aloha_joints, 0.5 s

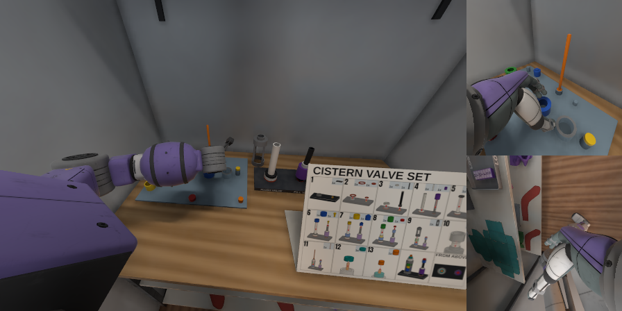R joints -22 30 -9 104 -101 43 -116, 140 -107 676, 11 99 -12, 17 -14 -97, 96, tips 15 -12 123, 21 106 124, 4 106 125, -13 107 122. L joints 61 64 -52 114 19 -96 145, 512 399 909, 54 3 -84, 5 -100 0, 59, tips 15 -12 124, 24 -85 125, 6 -87 126, -10 -40 65. Torso joints 440. Base. Head 35 37. Camera 154 50 1337, 65 45 -61, 57 -82 0
[1.069, 1.118, -0.901, 1.986, 0.326, -1.669, 2.539, 0.62, 0.015, -0.012, 0.124, 0.024, -0.085, 0.125, 0.006, -0.087, 0.126, -0.010, -0.040, 0.065, -0.384, 0.516, -0.154, 1.821, -1.757, 0.746, -2.030, 1.00, 0.015, -0.012, 0.123, 0.021, 0.106, 0.124, 0.004, 0.106, 0.125, -0.013, 0.107, 0.122, 0.440, 0.000, 0.000, 0.000, 0.610, 0.653]

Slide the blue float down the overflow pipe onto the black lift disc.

[0.993, 1.189, -0.875, 1.971, 0.354, -1.643, 2.604, 0.63, 0.015, -0.009, 0.124, 0.024, -0.084, 0.125, 0.006, -0.085, 0.125, -0.010, -0.040, 0.067, -0.384, 0.517, -0.154, 1.821, -1.757, 0.746, -2.031, 1.00, 0.015, -0.012, 0.123, 0.021, 0.106, 0.124, 0.004, 0.106, 0.125, -0.013, 0.107, 0.122, 0.440, 0.000, 0.000, 0.000, 0.609, 0.653]
